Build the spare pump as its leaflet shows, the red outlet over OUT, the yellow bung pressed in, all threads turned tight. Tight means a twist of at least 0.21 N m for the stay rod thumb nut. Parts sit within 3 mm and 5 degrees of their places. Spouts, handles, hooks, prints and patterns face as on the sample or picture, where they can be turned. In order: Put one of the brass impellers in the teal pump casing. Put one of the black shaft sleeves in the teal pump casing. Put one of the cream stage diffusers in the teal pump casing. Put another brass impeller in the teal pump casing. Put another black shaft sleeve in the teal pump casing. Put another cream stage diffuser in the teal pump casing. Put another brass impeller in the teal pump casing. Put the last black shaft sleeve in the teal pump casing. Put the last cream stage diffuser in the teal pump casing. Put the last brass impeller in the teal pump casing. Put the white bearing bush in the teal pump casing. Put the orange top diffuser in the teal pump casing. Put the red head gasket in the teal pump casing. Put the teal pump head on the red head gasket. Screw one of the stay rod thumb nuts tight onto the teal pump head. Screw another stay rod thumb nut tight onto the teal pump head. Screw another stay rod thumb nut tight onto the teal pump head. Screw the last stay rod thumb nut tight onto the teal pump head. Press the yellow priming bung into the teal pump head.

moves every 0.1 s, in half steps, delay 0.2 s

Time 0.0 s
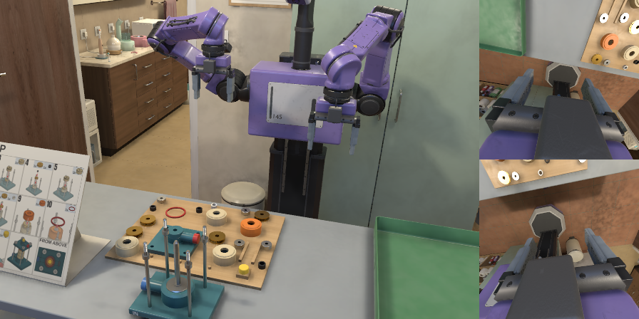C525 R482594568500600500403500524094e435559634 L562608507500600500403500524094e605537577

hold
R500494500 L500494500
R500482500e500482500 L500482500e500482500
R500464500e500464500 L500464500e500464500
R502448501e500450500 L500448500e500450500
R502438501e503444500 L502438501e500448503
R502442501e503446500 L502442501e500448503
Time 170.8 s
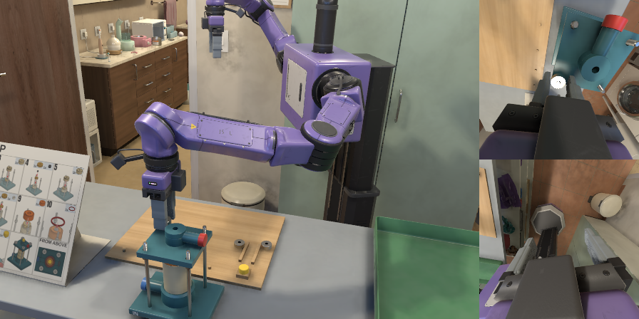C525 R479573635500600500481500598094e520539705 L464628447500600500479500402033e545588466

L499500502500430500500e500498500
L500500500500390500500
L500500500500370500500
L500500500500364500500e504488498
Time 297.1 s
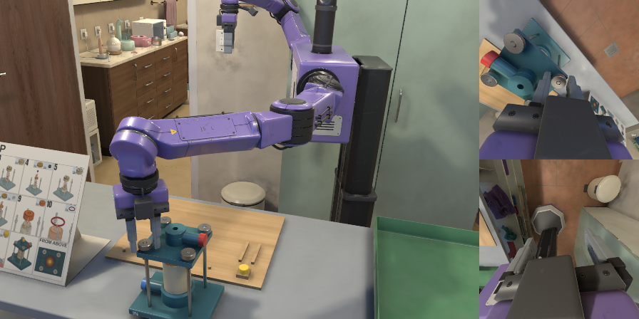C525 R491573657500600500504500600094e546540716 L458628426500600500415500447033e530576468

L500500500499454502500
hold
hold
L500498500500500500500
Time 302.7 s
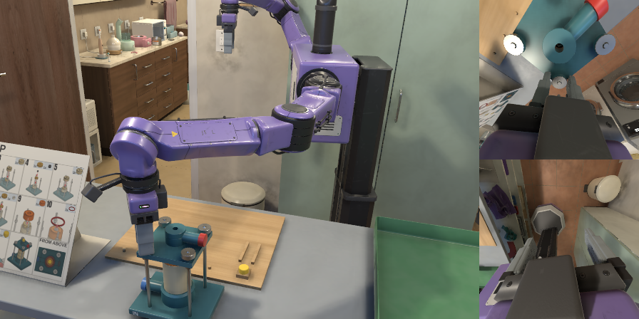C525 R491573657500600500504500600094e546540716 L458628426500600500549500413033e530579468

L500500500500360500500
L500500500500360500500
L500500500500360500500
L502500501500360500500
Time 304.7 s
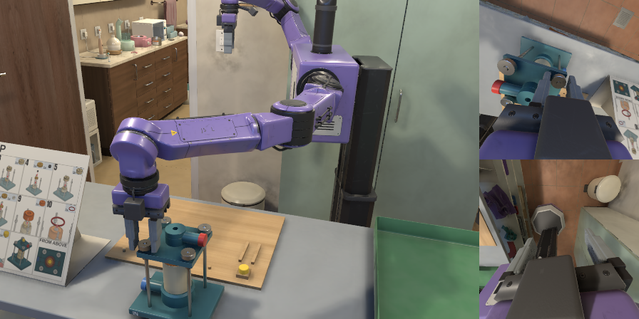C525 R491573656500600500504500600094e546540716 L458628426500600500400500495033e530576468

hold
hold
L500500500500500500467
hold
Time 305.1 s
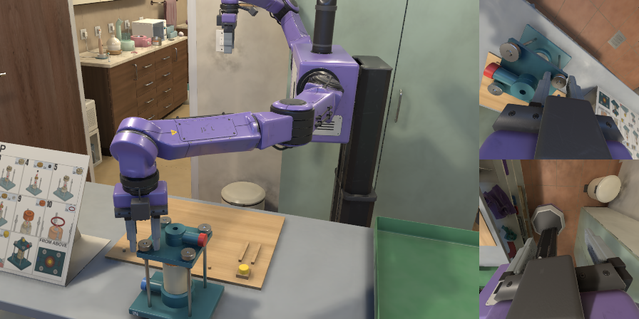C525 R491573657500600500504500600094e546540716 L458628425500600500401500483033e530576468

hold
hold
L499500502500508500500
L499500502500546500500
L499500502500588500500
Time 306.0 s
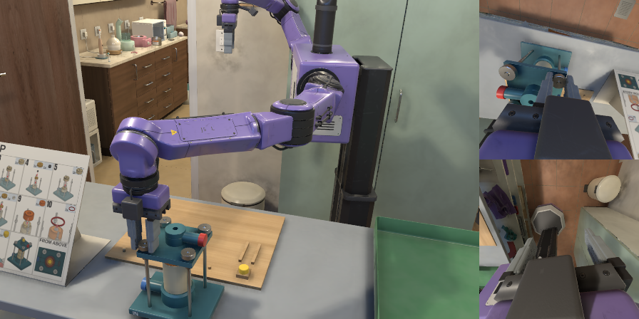C525 R491573656500600500504500600094e546540716 L458628425500600500410500544025e530576468

L500500500500632500500
L500500500500632500500
L499500502500632500500
L499500502500632500500
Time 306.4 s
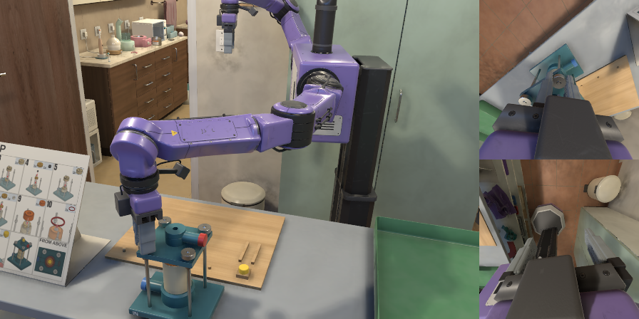C525 R491573657500600500504500600094e546540716 L458628425500600500471500596025e530578468

L499500502500632500500
L499500502500634500500
L499500502500634500500e501508498
L499500502500632500500
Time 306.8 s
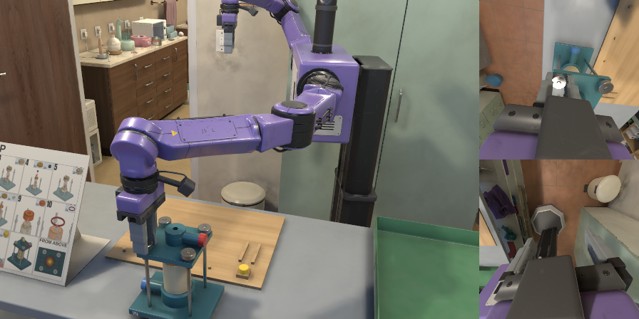C525 R491573656500600500504500600094e546540716 L458628425500600500549500587025e530578468

L500500500500632500500
L500500500500628500500
L500500500500610500500
L499500502500588500500
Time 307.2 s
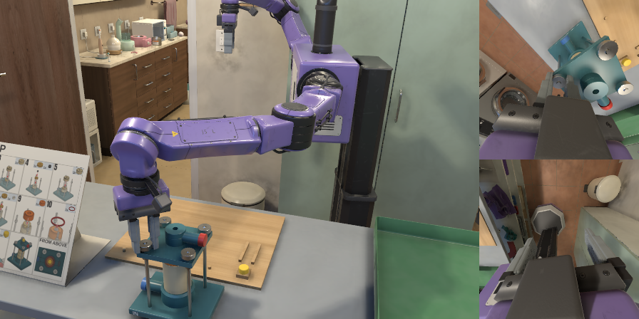C525 R491573656500600500504500600094e546540716 L458628426500600500597500525025e530579468

L499500502500568500500
L499500502500554500500
L499500502500540500500
L499500502500530500500
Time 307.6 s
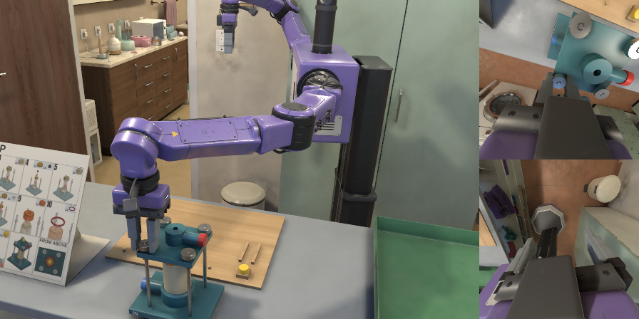C525 R491573656500600500504500600094e546540716 L458628426500600500598500478025e530579468

L499500502500518500500
hold
hold
hold
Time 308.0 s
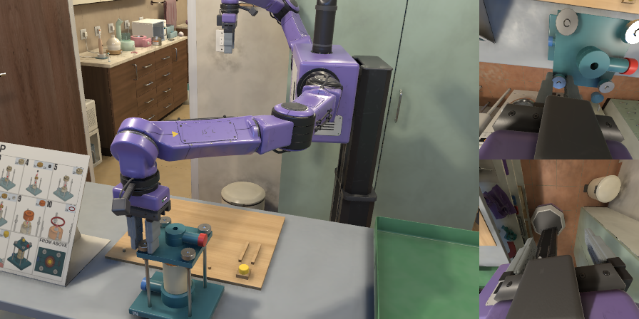C525 R491573656500600500504500600094e546540716 L458628426500600500594500466025e530579468

L500500500500502500510
L500500500500502500508
hold
hold
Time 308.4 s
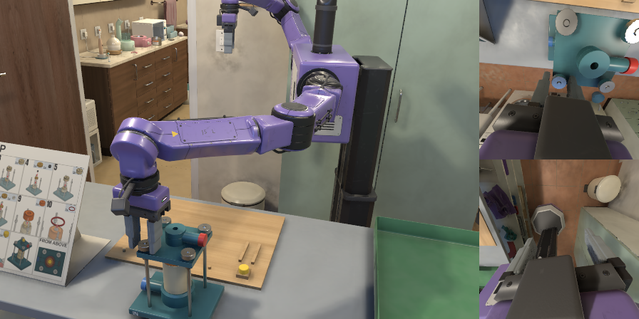C525 R491573657500600500504500600094e546540716 L458628426500600500594500465033e530579468

L502482501
L502450501
L519428511
L549428531
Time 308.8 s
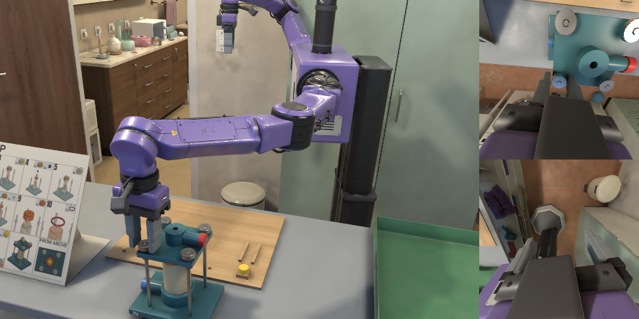C525 R491573656500600501504500600094e546540716 L458625426500600500594500465033e530578468

L581450548
L604476560
L615496566e636530479
L617506570e633526490
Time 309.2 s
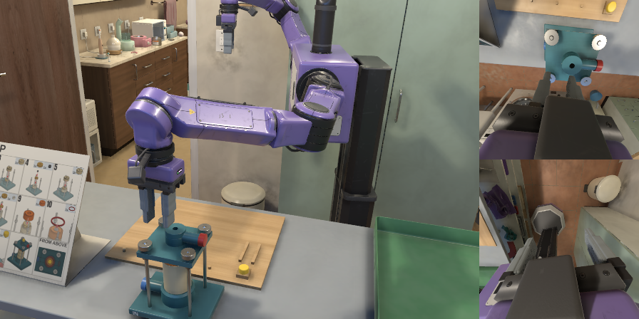C525 R491573657500600500504500600094e546540716 L470615433499600499594500465033e546579464

L615512570e626520502
L613516572
L604536565
L587568553
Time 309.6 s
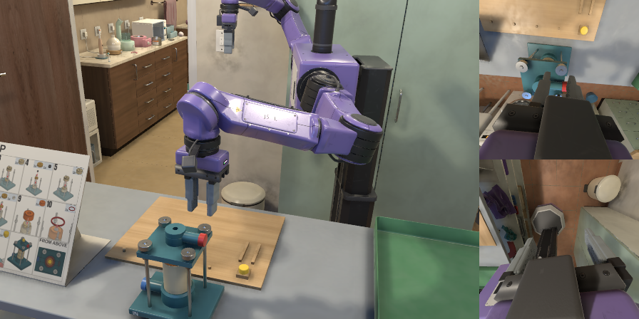C525 R491573657500600500504500600094e546540716 L490617445499600499594500465033e569583464

L567600541
L549620531
L537626524
L530624519
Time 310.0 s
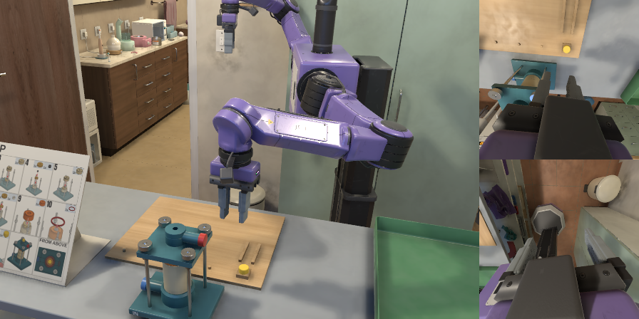C525 R491573657500600500504500600094e546540716 L503632453500600500594500465033e585589468

L523612516
L515598511
L506572505e507522507
L502540501e502516504
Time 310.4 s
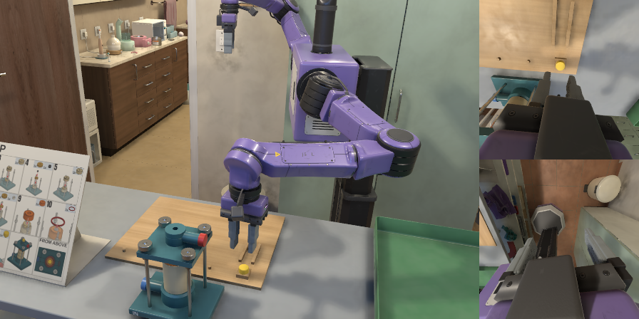C525 R491573657500600500504500600094e546540716 L507652456500600500594500465033e590594472

hold
hold
hold
L500514500
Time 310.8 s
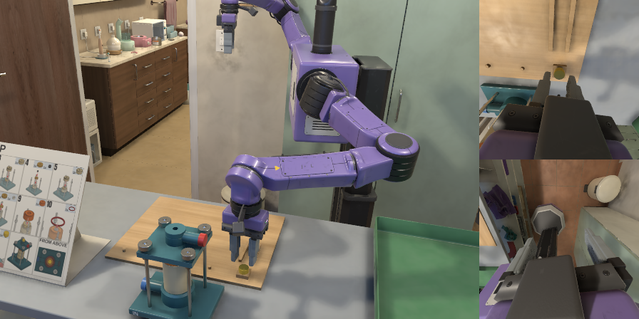C525 R491573656500600500504500600094e546540716 L507658456500600500594500465033e590596472

L500530500
L500538500
L500534500
L500522500
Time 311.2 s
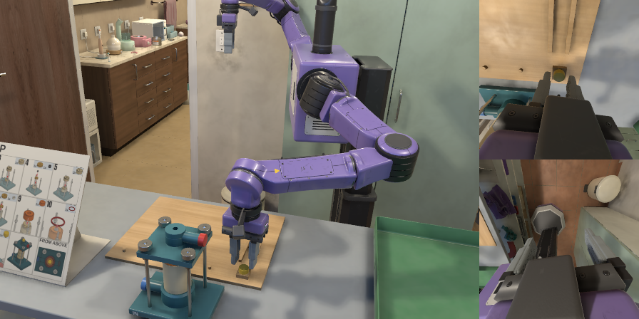C525 R491573657500600500504500600094e546540716 L508662456500600500594500465033e589597472

hold
hold
hold
L500500500500500500467
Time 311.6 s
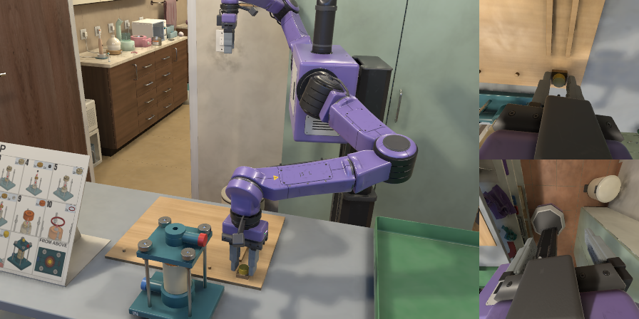C525 R491573657500600500504500600094e546540716 L508664456500600500594500465033e589597472

hold
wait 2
L500494500
L500468500
L500436500
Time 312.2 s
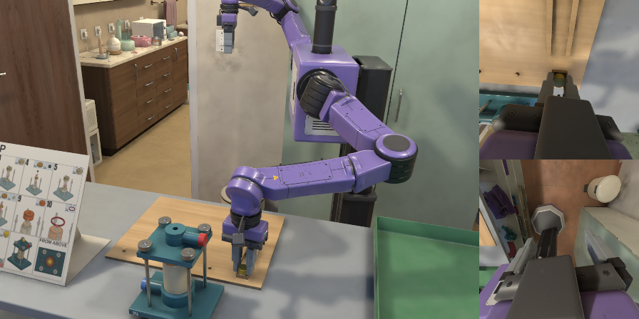C525 R491573657500600500504500600094e546540716 L508664456500600500594500465022e589597472

L495404496e502482497
L490386493e491478491
L481378489
L473378483
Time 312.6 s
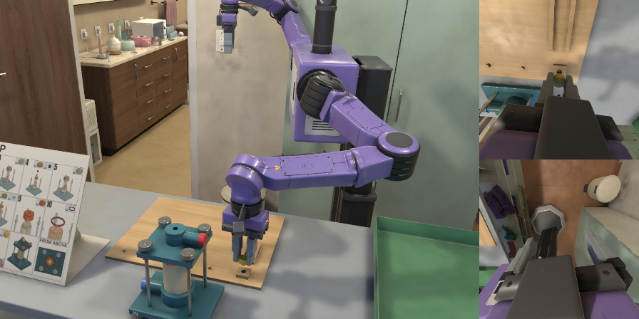C525 R491573657500600500504500600094e546540716 L507653455500600500594500465022e589594472

L467380481
L464380479
L459384475
L449394468
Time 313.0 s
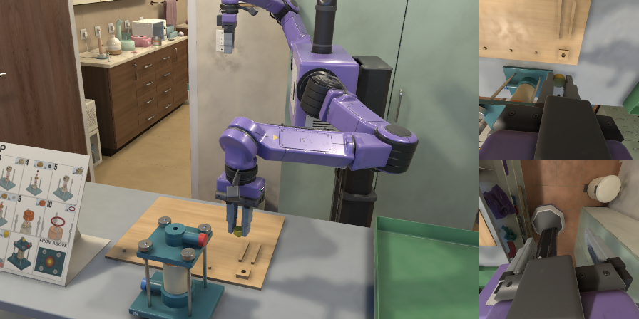C525 R491573656500600500504500600094e546540716 L502631453500600500594500465022e583588468

L428424456
L408456446
L398484439
L398500439
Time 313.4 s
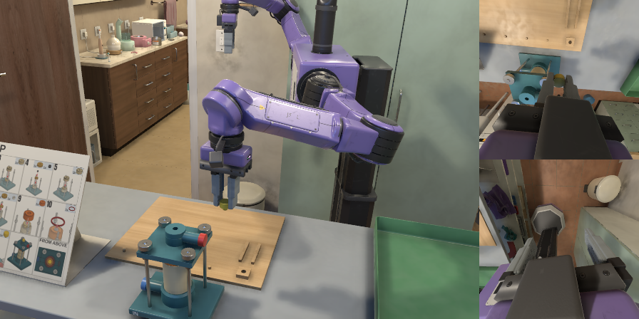C525 R491573657500600500504500600094e546540716 L493614446500600501594500465022e568582464

L413508447
L432510458
L460508474
L482504487
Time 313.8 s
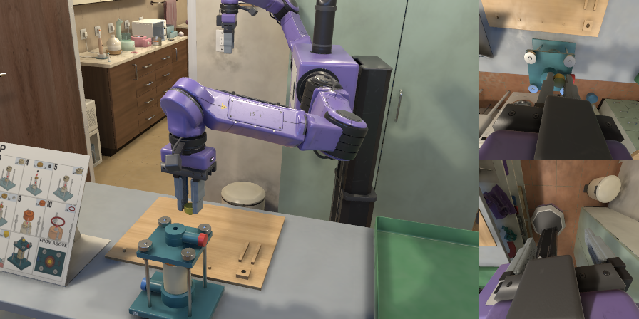C525 R491573656500600500504500600094e546540716 L476614436501600501594500465022e551580463

hold
hold
hold
L500510500
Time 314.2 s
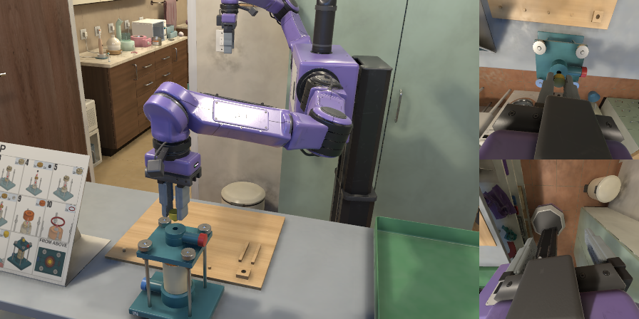C525 R491573657500600500504500600094e546540716 L472614434500600500594500465022e548579464

L498518499
L500522500
L500518500
L500512500
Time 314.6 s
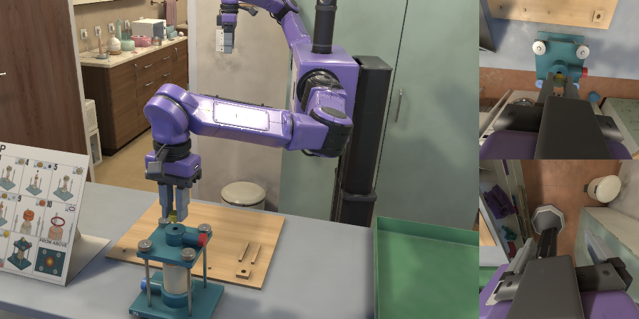C525 R491573657500600500504500600094e546540716 L472616434500600500594500465022e548580463

L500510500
L500508500
L500508500
L500510500
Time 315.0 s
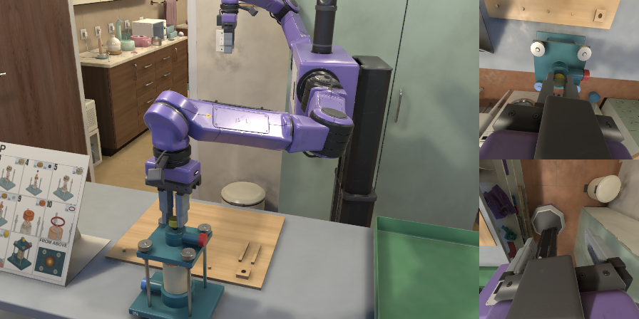C525 R491573657500600500504500600094e546540716 L472619433500600500594500465022e549580463

L500512500
L500514500
L500518500
L500522500
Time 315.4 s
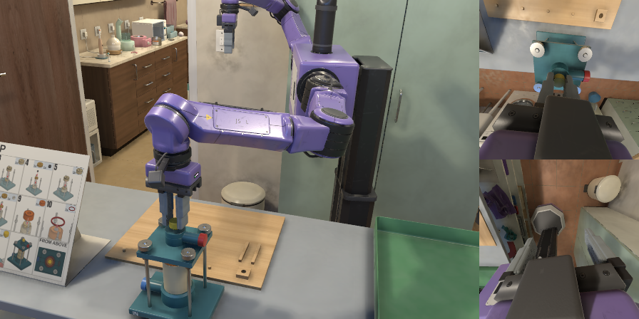C525 R491573657500600500504500600094e546540716 L472620434500600500594500465022e549580463

L500524500
L500528500
L500530500
L500534500
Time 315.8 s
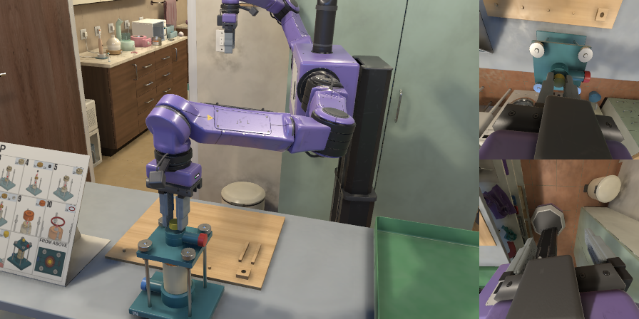C525 R491573657500600500504500600094e546540716 L472620434499600499594501465022e550580463

L500532500
L500532500
hold
hold
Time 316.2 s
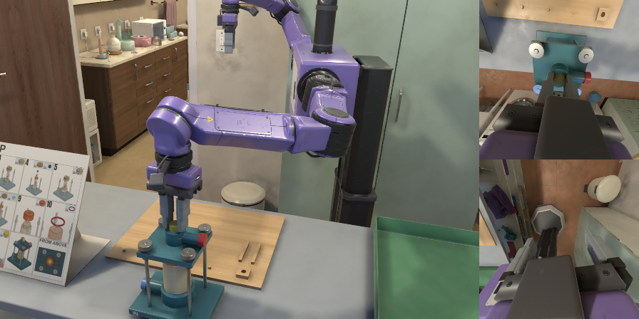C525 R491573657500600500504500600094e546540716 L472621434499600499594501465022e550580463

L500526500
L500520500
L500514500
L500508500
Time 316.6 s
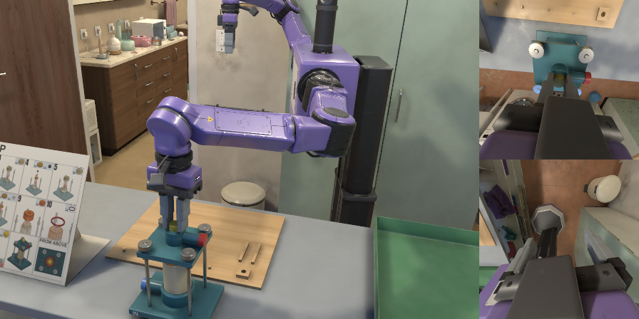C525 R491573657500600500504500600094e546540716 L472621434499600499594501465022e550580463

L500502500
L500498500
hold
hold
